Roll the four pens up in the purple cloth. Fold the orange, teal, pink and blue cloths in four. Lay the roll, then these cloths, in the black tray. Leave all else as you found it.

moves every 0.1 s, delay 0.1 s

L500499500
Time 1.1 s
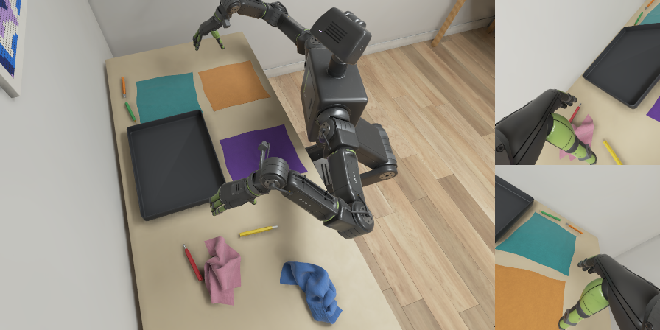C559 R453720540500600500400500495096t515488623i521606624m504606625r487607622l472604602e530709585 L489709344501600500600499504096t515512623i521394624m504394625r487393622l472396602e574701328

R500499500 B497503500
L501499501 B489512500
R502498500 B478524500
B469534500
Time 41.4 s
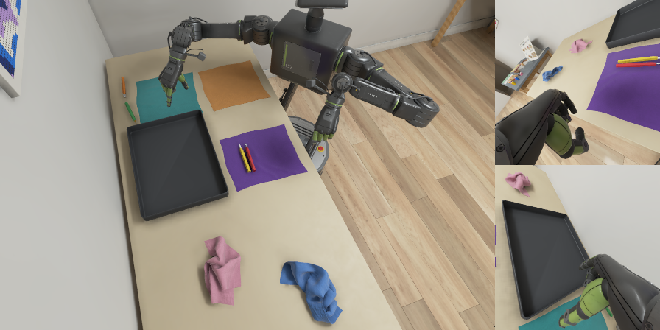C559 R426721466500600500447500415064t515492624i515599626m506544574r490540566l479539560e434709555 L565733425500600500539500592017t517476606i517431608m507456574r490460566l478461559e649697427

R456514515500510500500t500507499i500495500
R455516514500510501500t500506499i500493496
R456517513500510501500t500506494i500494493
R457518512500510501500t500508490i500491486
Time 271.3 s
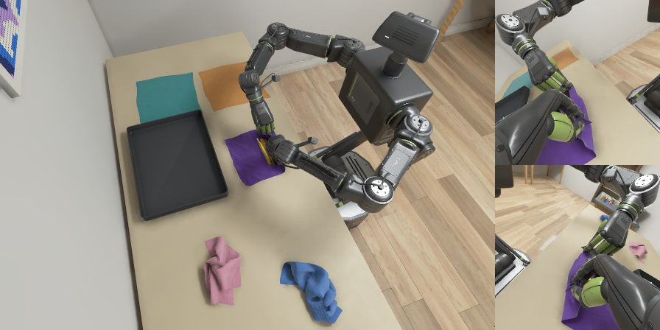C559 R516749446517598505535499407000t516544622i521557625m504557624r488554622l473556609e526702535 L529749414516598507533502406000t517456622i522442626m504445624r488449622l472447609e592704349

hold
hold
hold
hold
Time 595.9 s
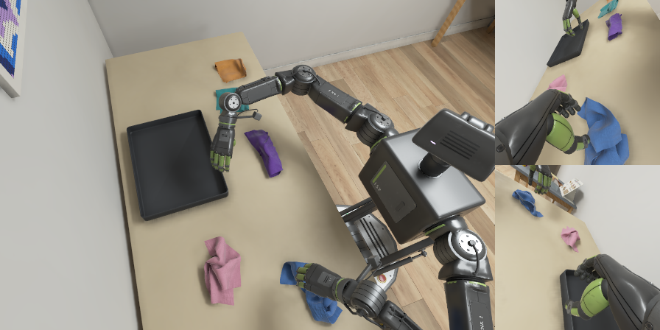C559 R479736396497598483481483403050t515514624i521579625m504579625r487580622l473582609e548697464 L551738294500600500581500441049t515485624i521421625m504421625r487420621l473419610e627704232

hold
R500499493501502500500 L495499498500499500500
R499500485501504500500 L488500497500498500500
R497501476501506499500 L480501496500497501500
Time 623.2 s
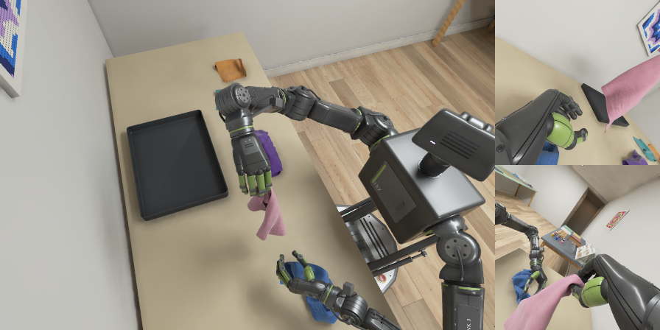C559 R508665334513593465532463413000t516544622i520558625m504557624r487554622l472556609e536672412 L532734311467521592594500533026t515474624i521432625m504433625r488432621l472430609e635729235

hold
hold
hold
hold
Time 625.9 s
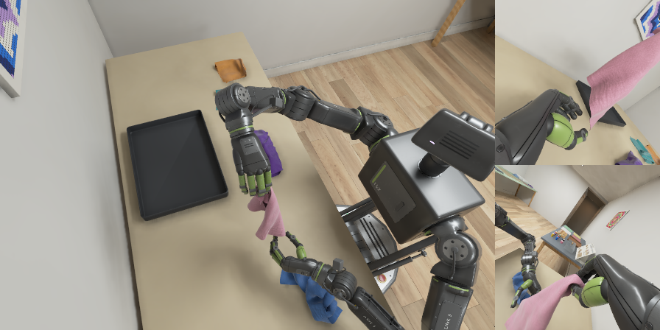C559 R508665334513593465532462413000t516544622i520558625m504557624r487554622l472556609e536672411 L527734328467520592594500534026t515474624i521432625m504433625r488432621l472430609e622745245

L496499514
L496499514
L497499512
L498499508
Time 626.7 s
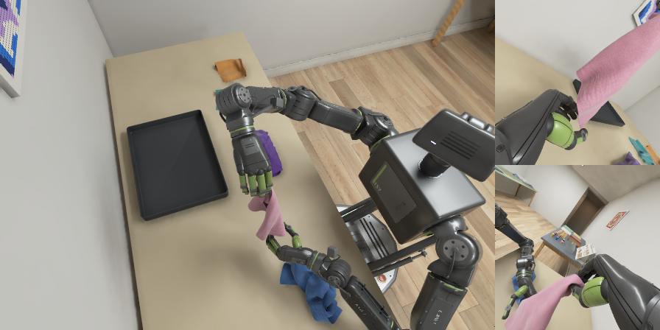C559 R508664333513593465532463413000t516544622i520558625m504557624r487554622l472556609e536672411 L525734334466521592594501534026t515474624i521432625m504433625r488432621l472430609e617749249

hold
hold
hold
hold
hold
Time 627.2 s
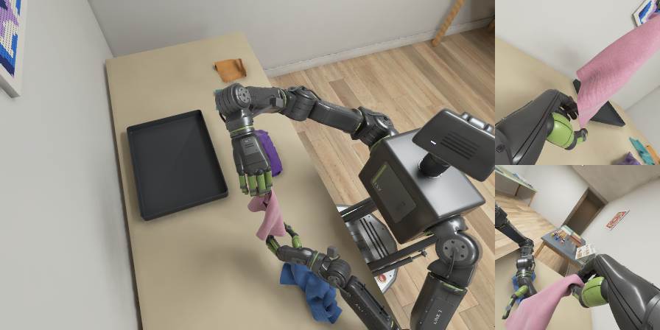C559 R508664333513593465532463413000t516544622i520558625m504557624r487554622l472556609e536672411 L525734334466521592594501535026t515474624i521432625m504433625r488432621l472430609e617749249

hold
hold
hold
hold
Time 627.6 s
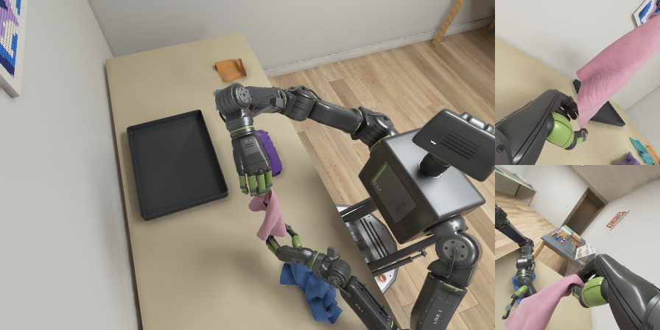C559 R508664333513593465532463413000t516544622i520558625m504557624r487554622l472556609e536672411 L525734334466521592594501535026t515474624i521432625m504433625r488432621l472430609e617749249

hold
Le498498500
L501500505e496488494
Le494477488
L501498501e494473486
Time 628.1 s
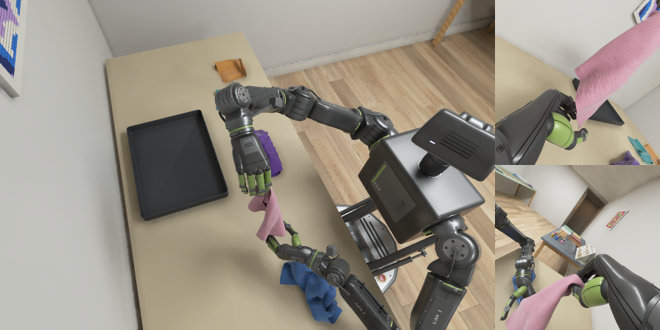C559 R507665334513593465531462413000t516544622i520558625m504557624r487554622l472556609e537672411 L524734335467521592594500534026t515474624i521432625m504433625r488432621l472430609e616747248

Le494473488
Le494473490
Le494474491
Le494475493
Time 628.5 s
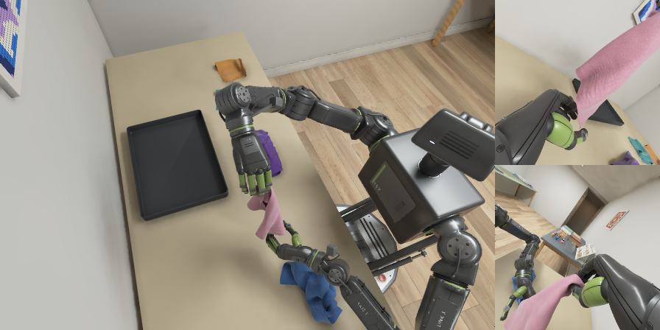C559 R508664334513593465532462413000t516544622i520558625m504557624r487554622l472556609e537672411 L525734335467521592594500534026t515474624i521432625m504433625r488432621l472430609e613735243

Le494478495
hold
hold
hold
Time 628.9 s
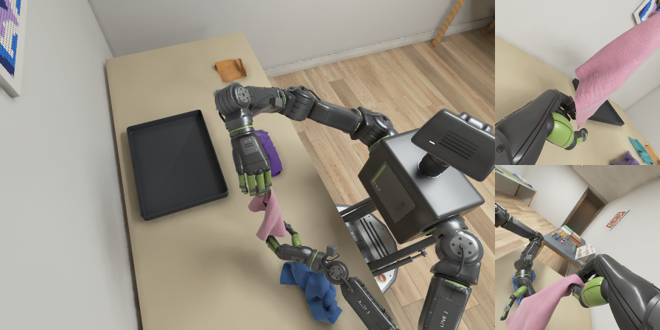C559 R508664334513593465532462413000t516544622i520558625m504557624r487554622l472556609e537672411 L525734335467521592594500534026t515474624i521432625m504433625r488432621l472430609e611727241

hold
hold
L501499503t500497500i500501500r500502500l500502500
L501499504t500493499i500503500m500501500r500505500l500506500
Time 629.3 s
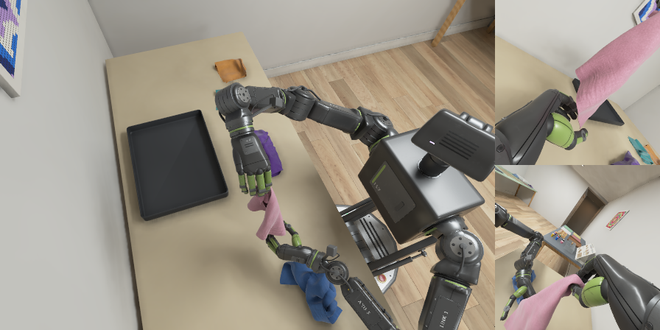C559 R508664334513593465532462413000t516544622i520558625m504557624r487554622l472556609e537672411 L525734335467521592594500534026t515473624i521433625m504433625r488432621l472430609e611727241

L501499504t500495500i500504500m500504500
L501499503t500496500i500505500m500504500r500504500
Li500504500m500504500
Lt500496499i500503499m500501500
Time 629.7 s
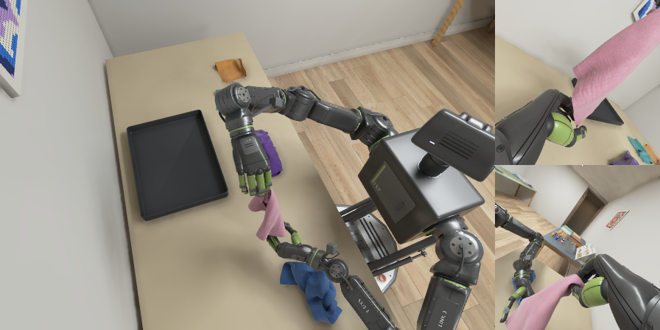C559 R508664334513593465532462413000t516544622i520558625m504557624r487554622l472556609e537672411 L525734336467521592594500534016t516468624i521437625m504436625r488437621l472436610e611728241

Lt499497500i500504500m500504500r500504500l500504500
Li500504500m500504500
Lt500502500i500499500m499500500
Lt501495498i500502499m500501499
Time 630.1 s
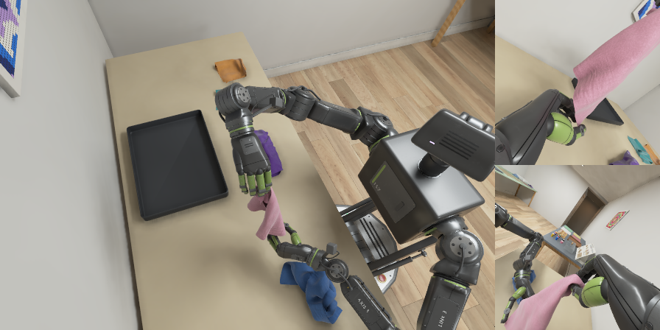C559 R508664334513593465532462413000t516544622i520558625m504557624r487554622l472556609e537672411 L525734336467521592594500534009t515465624i521441625m504440625r488441621l472439610e610728241

L501499501t500501500i500499500m500499500
Lt500495499i500503500m500502500
Lt501490497i500506498m500503499
Lt501485495i499508497m500505498
Lr500504500l500504500
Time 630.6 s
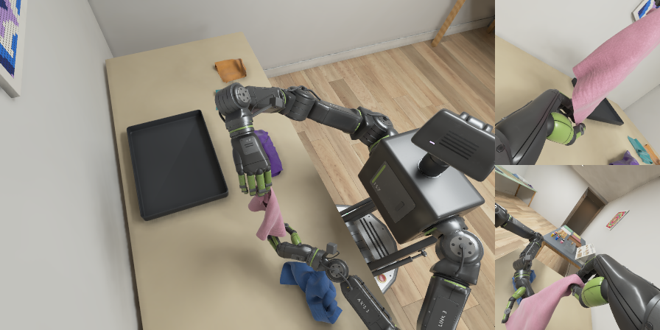C559 R508664334513593465532462413000t516544622i520558625m504557624r487554622l472556609e537672411 L525734336467521592594500534003t515461623i521443624m504441625r488442621l472440609e610728241

Lt501491497
Lm500501500
Li500507498r500502500
Lm500502500l500501500
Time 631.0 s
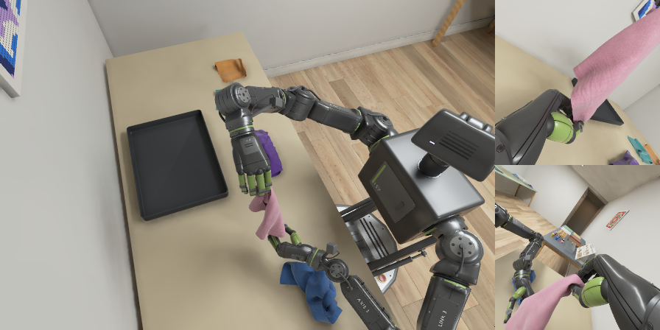C559 R508664334513593465532462413000t516544622i520558625m504557624r487554622l472556609e537672411 L525734336467521592594500534000t515457622i520443624m504444624r488445621l472443609e610728241

Lt502491497
Lr500501500l500501500
Li500508498l500501500
Lm500502499r500501500l500501500
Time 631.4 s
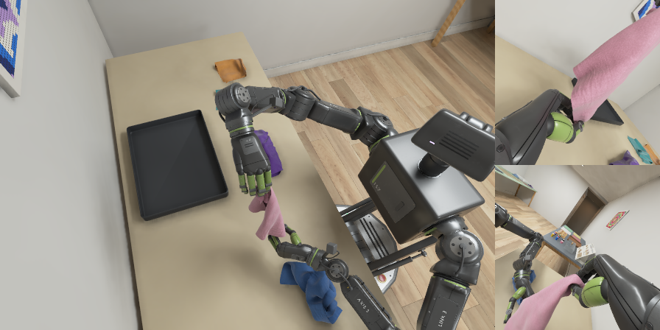C559 R508664334513593465532462413000t516544622i520558625m504557624r487554622l472556609e537672411 L525734336467521592594500534000t515457622i521443625m504444624r488447621l472445610e610728241

Lt502490496r500501500l500501500
Li499509497m500503499r500501500l500501500
Lr500501500
hold
Lt502490496l500501500
hold
R501499501 L501499499
R500501505501503500500 L502497494498500500500
R499503509502506499500 L503495488497500500500
R498505515502510499500 L504491480495500500500
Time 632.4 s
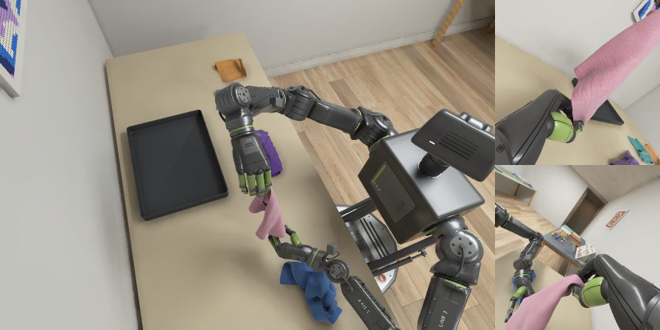C559 R508665334512593465530463412000t516544622i520558625m504557624r487554622l472556609e536672412 L525734335467522592594500534000t515457622i521444625m504445624r488448621l472447610e611727241

R497508518503513499500e500504533 L505488475493500500500
R496510520503514498500e502504535 L505485473491500499500
R496511520503515497500 L505484473490500499500
R496513519503515496500 L504483475490500499500
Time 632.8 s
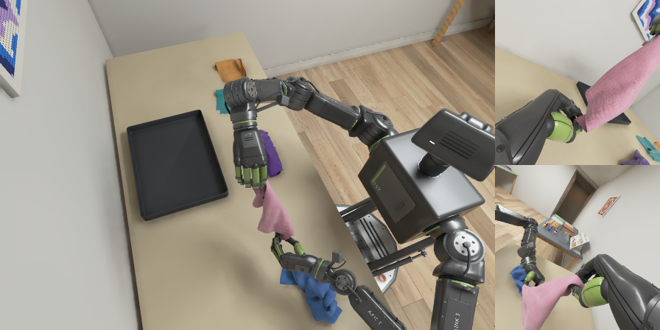C559 R505669342508594467510467406000t516544622i520558625m504557624r487554622l472556609e537675429 L527729323467533588594503534000t515457622i521444625m504445624r488448621l472447610e619710234

R496514519503515496500 L502482478490500499500
R497515518503515496500 L500481482489500499500
R497515517502514496500 L500480486489500499500
R496516517502514496500 L499477488489499499500e505455507
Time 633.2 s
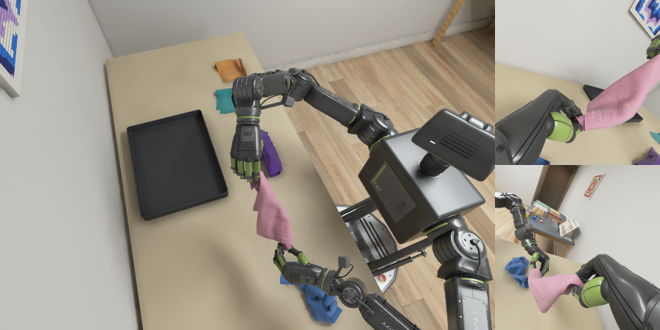C559 R503675349507595469489470405000t516544622i520558625m504557624r487554622l472556609e539677438 L527724315467545583594507534000t515457622i521444625m504445624r488448621l472447610e623697233

R496518517502514495500 L498475489488499498500e505452510
R497519516502514494500 L498473490487499498500e505454513
R497521516502514493500 L498471491487498499500e506462513
R497522514501514492500e508505518 L498471492487498499500e504471512
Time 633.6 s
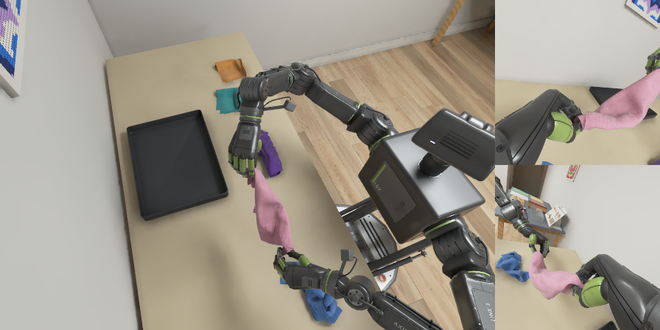C559 R501683357508595470467474409000t516544622i520558625m504557624r487554622l472556609e542680448 L526714309467559574594510533000t515457622i521444625m504445624r488448621l472447610e626678237

R498521512500513492500 L497471494487498499500e502479509
R499521509500513493500 L497471496487498499500e498485508
R499522507501513493500 L497472498487498498500e497484510
R500521504500514493500 L497473500488498498500e496479513
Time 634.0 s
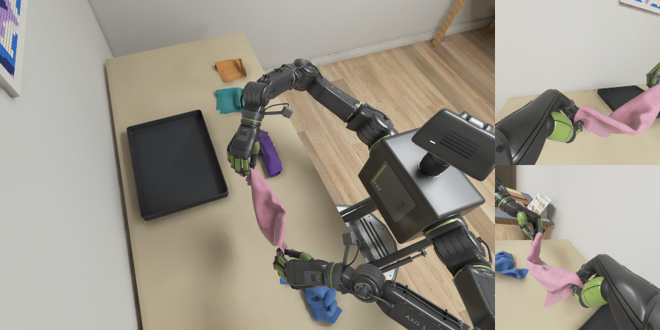C559 R500693362513594469447480418000t516544622i520558625m504557624r487554622l472556609e545683455 L524703305466573559593516534000t515457622i521444625m504445624r488448621l472447610e627668241

R502521502499514493500 L496473502488498499500e495477516
R503521500498513493500 L495473505488498499500
R503521499497513493500 L495474507487498498500
R504520498496514494500 L494474510488498498500
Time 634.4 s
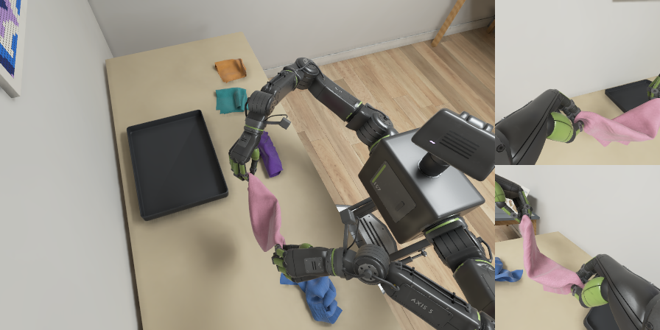C559 R500703363516592465429486431000t516544622i520558625m504557624r487554622l472556609e547686460 L522692305466583544592520533000t515457622i521444625m504445624r488448621l472447610e624659248

R504520497496514494500 L493475512488497499500
R505520495495513494500 L493475514488497499500
R505519494495512494500 L493476514489497499500
R505515494496510495500 L495480512491498499500e491482525
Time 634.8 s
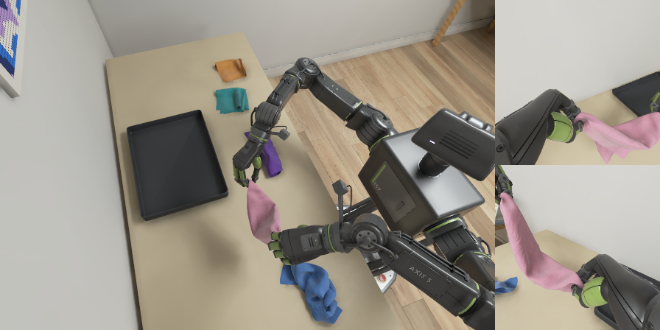C559 R502713361516587454414489450000t516544622i520558625m504557624r487554622l472556609e549689464 L518680310467591524591524533000t515457622i521444625m504445624r488448621l472447610e618648262

R504510495497508497500 L497487509494498499500e494487520
R503504496498504499500 L499493504497499500500
L501497501
R501498499500500500500
